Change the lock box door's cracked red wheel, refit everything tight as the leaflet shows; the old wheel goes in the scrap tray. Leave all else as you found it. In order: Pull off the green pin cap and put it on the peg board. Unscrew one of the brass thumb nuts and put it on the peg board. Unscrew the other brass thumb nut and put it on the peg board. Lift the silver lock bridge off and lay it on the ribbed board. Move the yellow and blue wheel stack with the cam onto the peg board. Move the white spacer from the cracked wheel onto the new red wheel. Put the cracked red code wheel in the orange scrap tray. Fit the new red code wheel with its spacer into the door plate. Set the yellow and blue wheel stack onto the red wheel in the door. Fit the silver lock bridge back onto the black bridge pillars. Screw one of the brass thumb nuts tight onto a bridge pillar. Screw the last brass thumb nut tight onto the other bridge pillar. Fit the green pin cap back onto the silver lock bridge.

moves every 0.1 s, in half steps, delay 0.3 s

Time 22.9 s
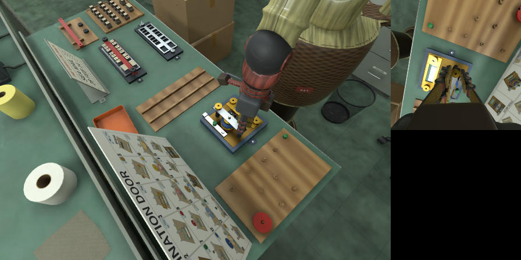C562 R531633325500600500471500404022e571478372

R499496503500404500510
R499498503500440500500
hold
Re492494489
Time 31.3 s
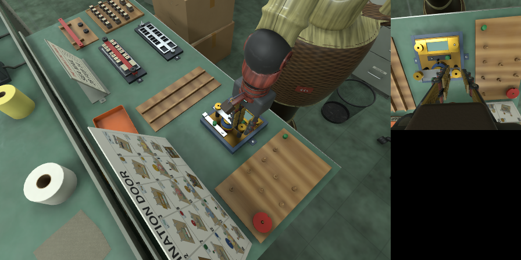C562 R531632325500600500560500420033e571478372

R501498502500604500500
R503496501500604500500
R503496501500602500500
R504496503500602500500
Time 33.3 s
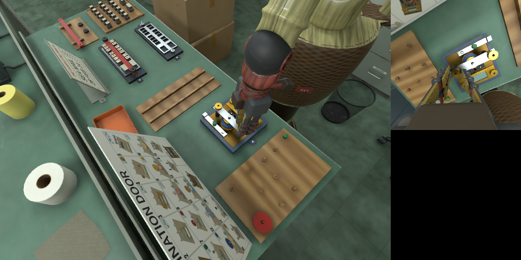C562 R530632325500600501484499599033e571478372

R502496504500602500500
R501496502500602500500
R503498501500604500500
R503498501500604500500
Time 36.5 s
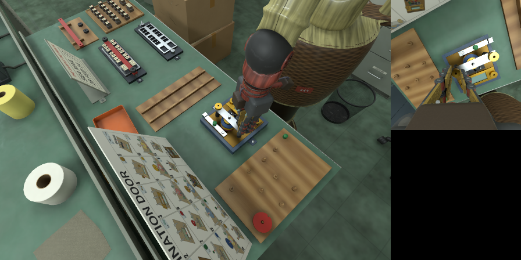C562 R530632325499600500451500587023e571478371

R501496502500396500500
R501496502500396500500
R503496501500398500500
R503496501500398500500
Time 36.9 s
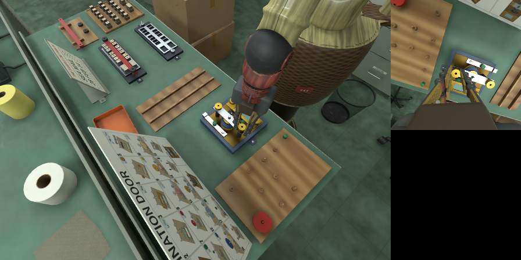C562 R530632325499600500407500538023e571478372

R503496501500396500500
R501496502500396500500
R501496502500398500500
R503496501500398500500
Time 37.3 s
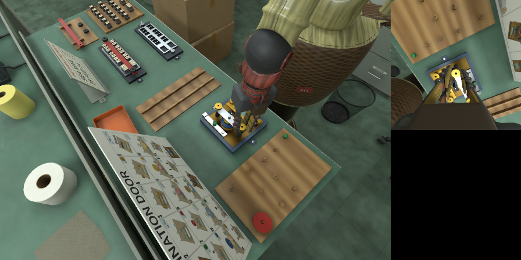C562 R530632325500600500408500462023e571478372

R503496501500396500500
R504496503500396500500
R504496503500396500500
R504496503500398500500
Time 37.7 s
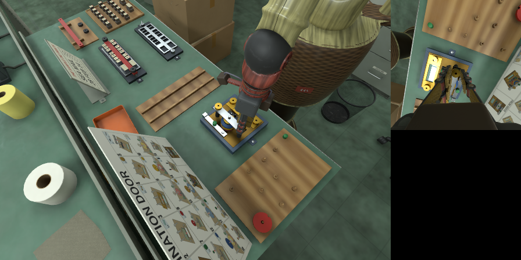C562 R530632325500600500471500404023e571478371

R504496503500404500510
R504496503500440500500
hold
R504496503500498500500
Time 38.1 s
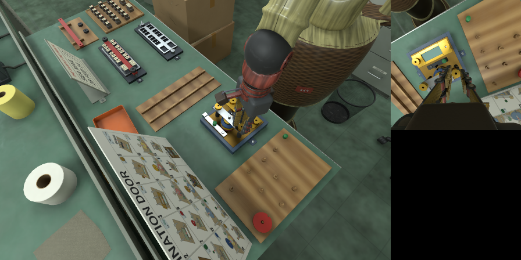C562 R530632325500600500538500407023e571478371

R501496502
hold
R500496500500508500500
R503496501500544500500
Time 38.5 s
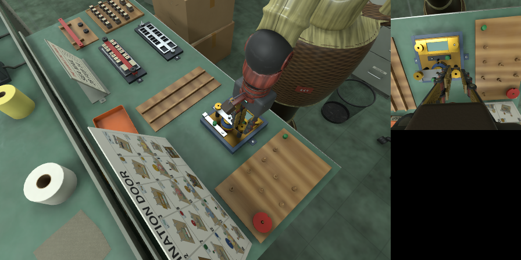C562 R531632325500600500561501421032e571478372

R504498503498582501500
R504498503498598501500
R501496502500602500500
R500496500500604500500
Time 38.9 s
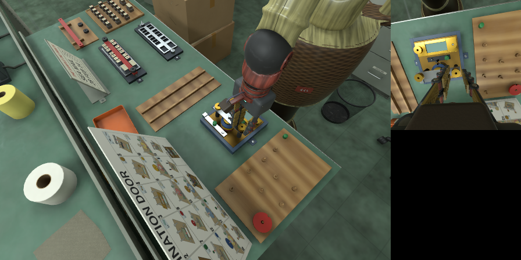C562 R530632325500600500541500409033e571478372

R501496502500604500500
R503496501500602500500
R503496501501602502500
R503498501501602502500
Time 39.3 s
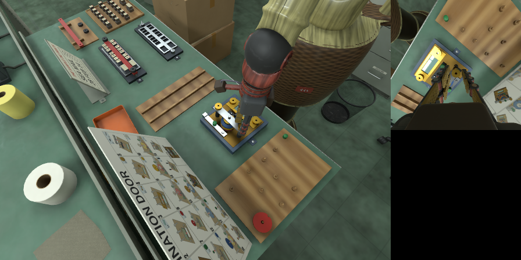C562 R530632325500600500466500406033e571478372

R503498501500604500500
R501496502500604500500
R502496504500602500500
R502496504500602500500
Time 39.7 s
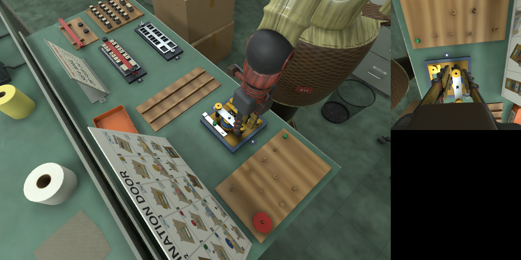C562 R531632325499600500410499457033e571478371

R502496504500602500500
R503496501500604500500
R503498501500604500500
R503498501500602500500
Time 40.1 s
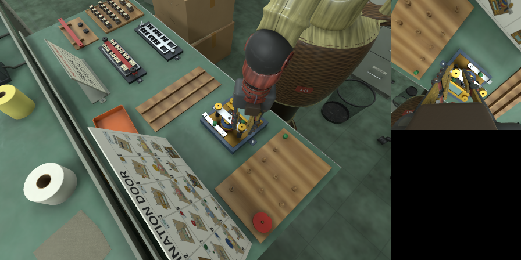C562 R530632325500600501406499533033e571478372

R501496502500602500500
R502496504500602500500
R504496503499602503500
R503498501501604502500
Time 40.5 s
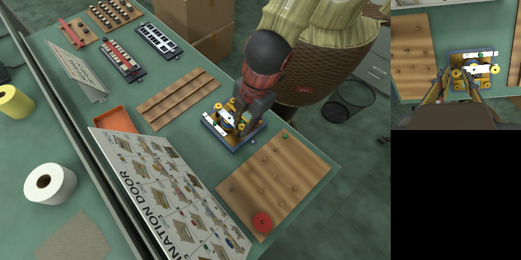C562 R530632325500600501456500590033e571478372

R503498501500604500500
R501498502500602500500
R502496504500602500500
R504496503498604501500
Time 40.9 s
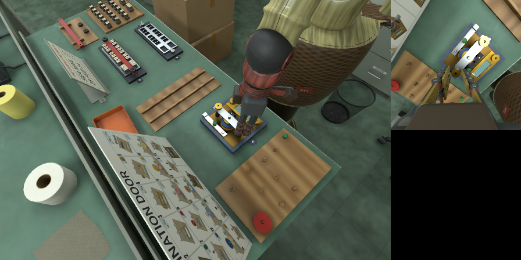C562 R530632325500600501532499595033e571478371

R503496501498604501500
R503496501500602500500
R501496502500602500500
R501498502500600500500
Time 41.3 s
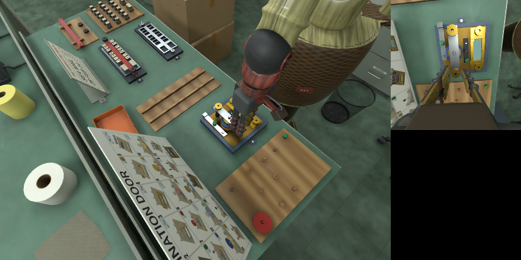C562 R531632325500600500589500545033e571478372

R503498501500592500468
R503498501501560502500
R503496501501524502500
hold
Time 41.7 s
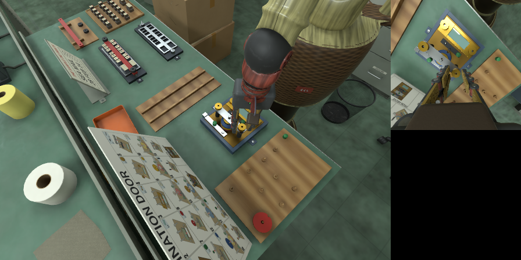C562 R530632325500600500596500471033e571478372

hold
R502496504
hold
hold
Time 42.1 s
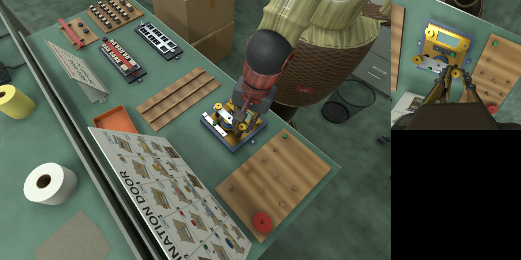C562 R531632325499600500589501454023e571478372

hold
R502496504500454500500
R502496504500408500500
R502496504500390500500
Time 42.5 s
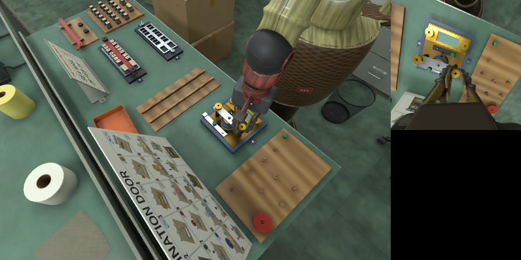C562 R531632325499600500589501454022e571478372

R501496502500390500500
R501496502500390500500
R501496502500390500500
R501496502500390500500
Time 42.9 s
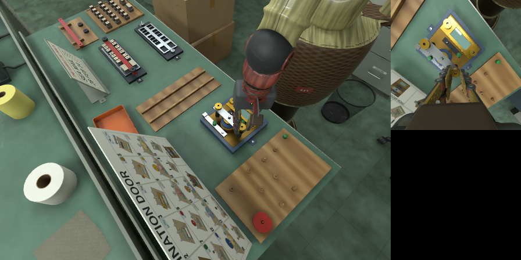C562 R531632325499600500599501516022e571478372

R501496502500390500500
R501496502502390499500
R503496501502390499500
R503496501500390500500
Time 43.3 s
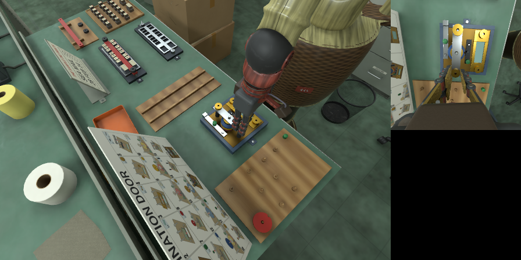C562 R531632325499600500554501584022e571478372

R503496501500390500500
R503496501502390499500
R503496501502390499500
R503496501500390500500
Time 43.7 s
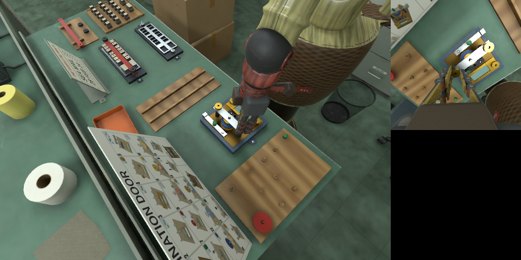C562 R530632325499600500485500599022e571478372

R503496501500390500500
R503496501500390500500
R504496503500390500500
R504496503500390500500
